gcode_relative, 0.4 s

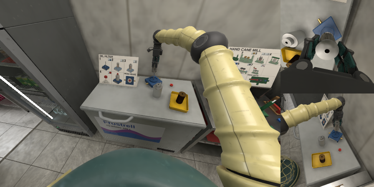R 974 83 229, -1 -1 -100, 100 -8 -1, 56. Camera 129 20 656, 69 17 -70, 24 -97 0

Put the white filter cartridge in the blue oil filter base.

G91 G1 X-0.6 Y-0.5 Z-66.0 A0.0 B0.0 C0.0 S45.7
